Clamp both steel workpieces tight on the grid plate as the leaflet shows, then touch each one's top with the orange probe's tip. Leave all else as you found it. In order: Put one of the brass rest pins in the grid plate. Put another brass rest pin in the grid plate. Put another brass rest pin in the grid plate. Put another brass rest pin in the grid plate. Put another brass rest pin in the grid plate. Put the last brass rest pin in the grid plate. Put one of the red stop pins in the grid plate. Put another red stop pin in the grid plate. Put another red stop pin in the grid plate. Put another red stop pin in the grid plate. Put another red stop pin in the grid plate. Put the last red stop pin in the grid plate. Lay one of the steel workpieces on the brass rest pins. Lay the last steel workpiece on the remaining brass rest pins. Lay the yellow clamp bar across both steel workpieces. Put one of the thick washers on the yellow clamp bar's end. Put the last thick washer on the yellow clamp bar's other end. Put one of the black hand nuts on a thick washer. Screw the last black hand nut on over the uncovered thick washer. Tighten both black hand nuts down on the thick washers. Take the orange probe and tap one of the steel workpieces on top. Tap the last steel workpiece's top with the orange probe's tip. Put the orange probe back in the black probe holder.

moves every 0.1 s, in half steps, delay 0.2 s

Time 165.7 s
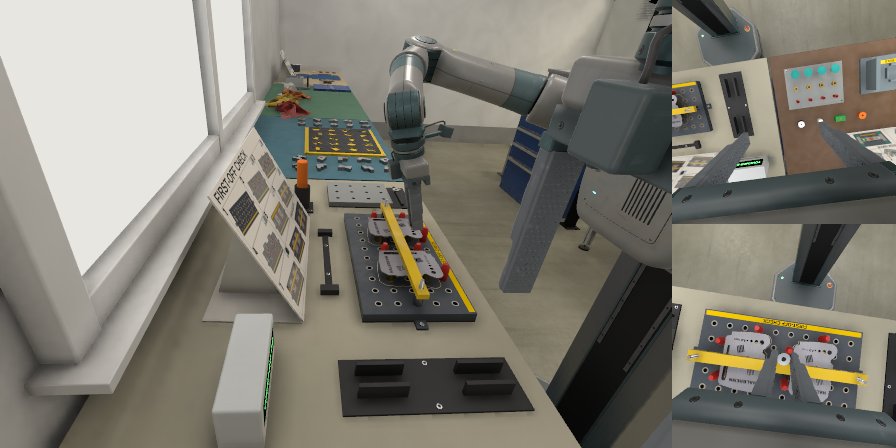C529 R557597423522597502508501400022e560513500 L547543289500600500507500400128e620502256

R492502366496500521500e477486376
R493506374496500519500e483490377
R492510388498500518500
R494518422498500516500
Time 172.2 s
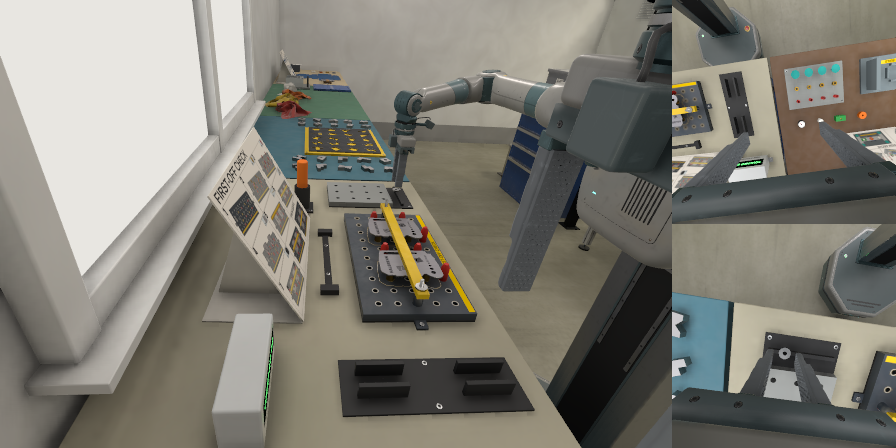C529 R564614533500600499508499400039e640536571 L547543290500600500507500400128e620502256

R504528498
R502526500
R502518500
hold
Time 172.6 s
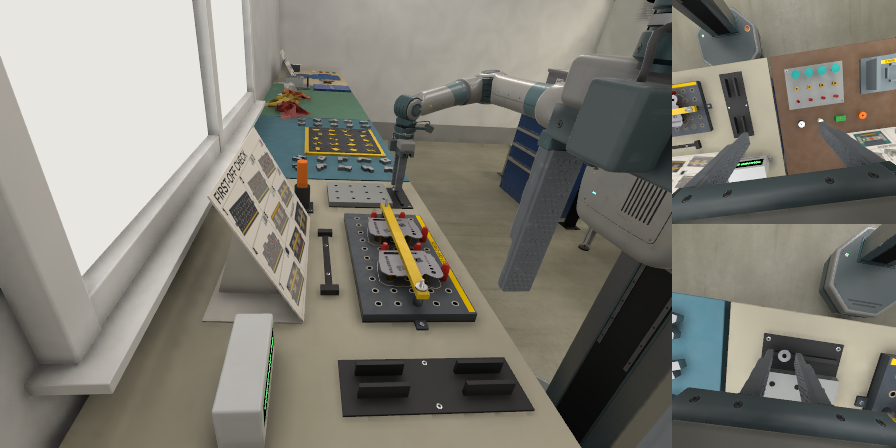C529 R564619533500600500508500400039e639536571 L547543290500600500507500400128e620502256

hold
R502498500502500500460
hold
hold
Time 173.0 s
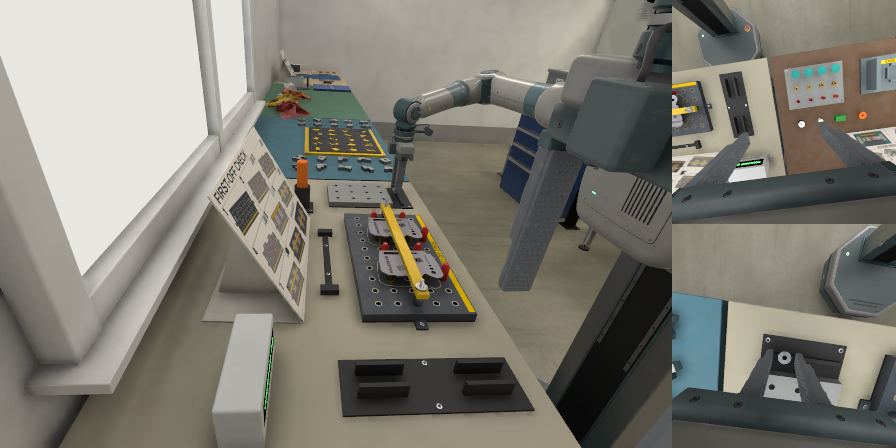C529 R564620533500600500508500400039e639536571 L547543290500600500507500400128e620502256

hold
hold
hold
hold
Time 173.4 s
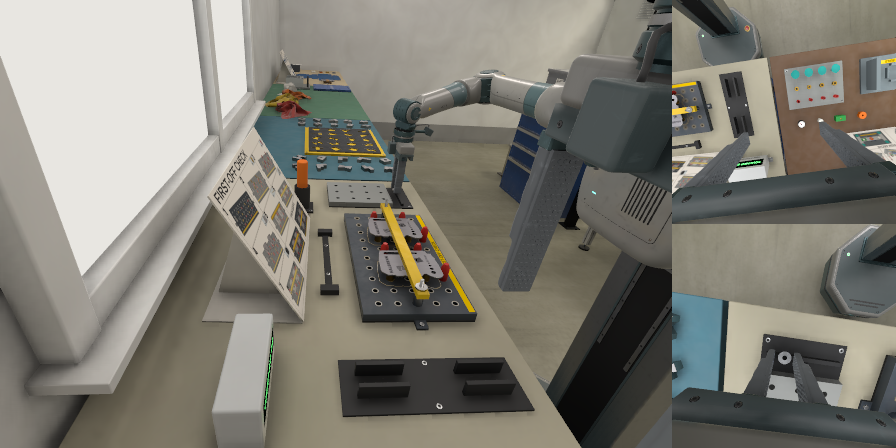C529 R564620533500600500508500400023e638536571 L547543290500600500507500400128e620502256

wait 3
R502476498
R502452498
R499418492
R496398480
R487398449
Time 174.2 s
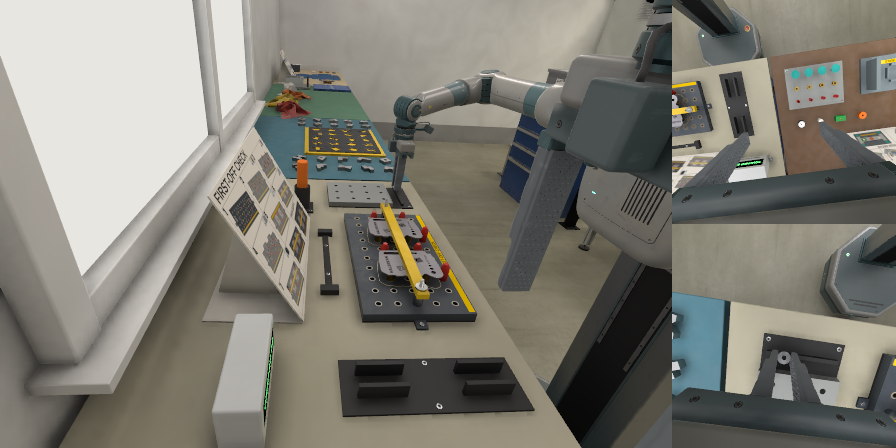C529 R564615533500600500508500400023e640535571 L547543290500600500507500400128e620502256

R477418416e430454481
R468450389e407442474
R463476377
R464492371
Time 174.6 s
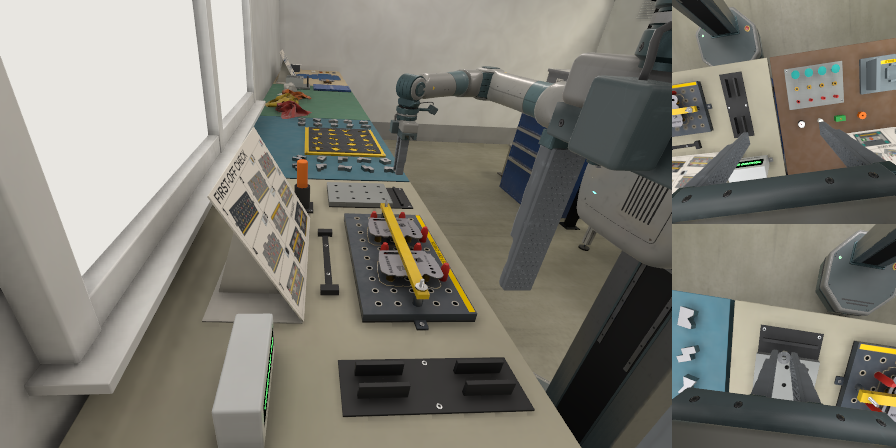C529 R561599523500600501508501400023e630529569 L547543290500600500507500400128e620502256

R464498369
R464498367e385458440
R464500367e386460432
R465504375e394466429
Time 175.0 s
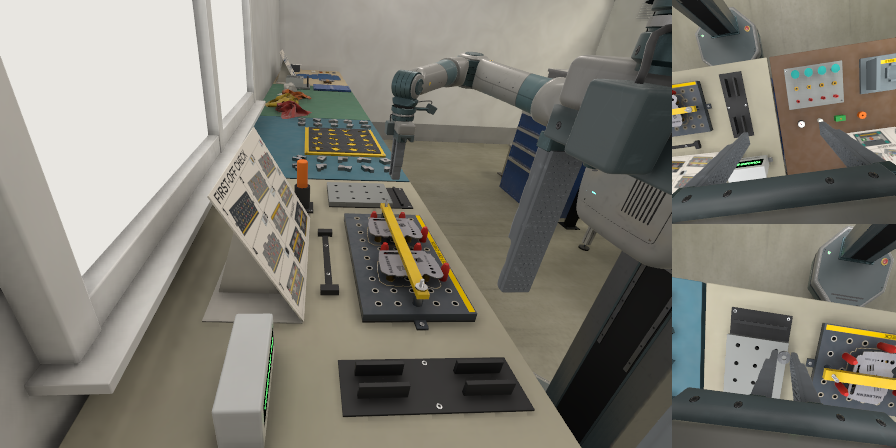C529 R554597500501600501508501400023e609520559 L546543290500600500507500400128e620502256

R468510389e406478431
R478516422e432490447
R489522455
hold
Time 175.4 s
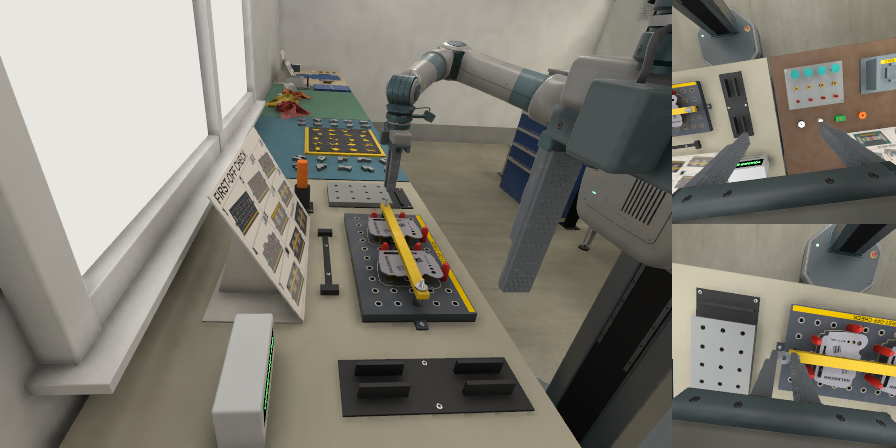C529 R548599479501600501508501400023e592515547 L546543289500600500507500400128e620502256

R502508498
hold
hold
hold
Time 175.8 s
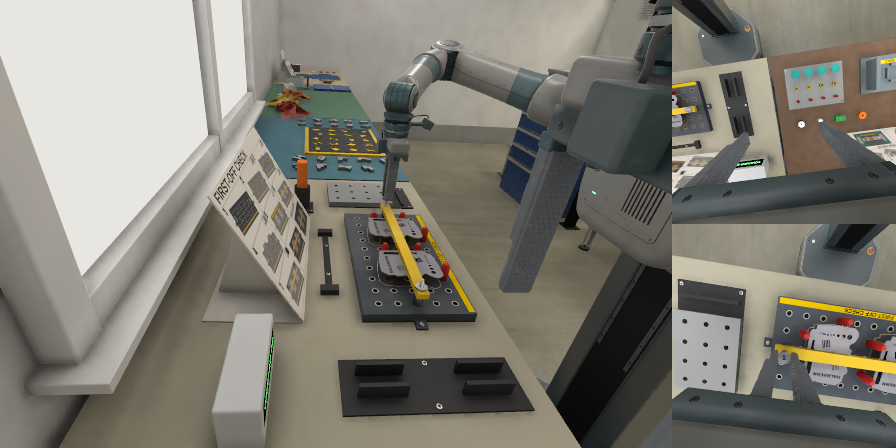C529 R547601475500600500508500400023e591516546 L547543290500600500507500400128e620502256

R500500500
R502502500
R502506502
R502506502
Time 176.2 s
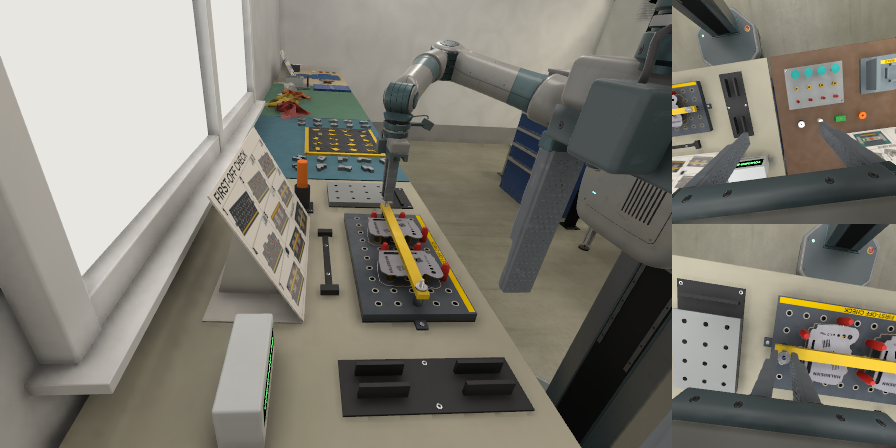C529 R547602475500600500508500400023e590516546 L547543289500600500507500400128e620502256

R502508502
R502510500
R502514500
R502518500
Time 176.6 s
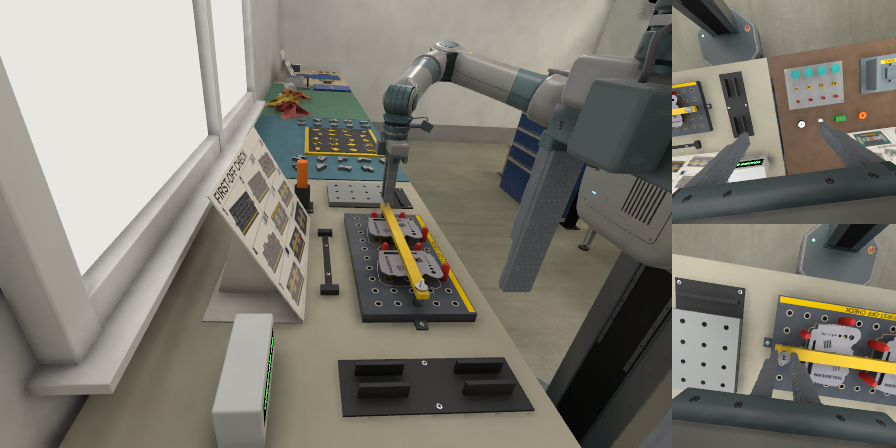C529 R547603475501600500508500400023e590517546 L547543290500600500507500400128e620502256

R502522502
R502522502
R502516500
hold
